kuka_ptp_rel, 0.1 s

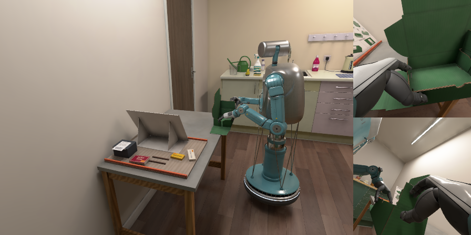R joints 0 17 6 97 118 -75 -77, 385 -142 115, 14 89 -44, 34 37 86, 54, tips 15 12 124, 21 81 126, 4 81 125. L joints -8 13 -16 132 12 -63 47, 396 102 61, 12 -58 -80, -98 -22 1, 92, tips 21 -7 124, 23 -110 122, 5 -119 124. Torso joints 282. Base. Camera 131 1803 771, 37 -85 -37, -93 -37 -6

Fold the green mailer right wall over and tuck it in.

R: PTP_REL {A1 0.84, A2 0.64, A3 -1.58, A4 1.85, A5 -3.10, A6 1.13, A7 0.54}
R: GRIP(54.3)
L: GRIP(88.4)
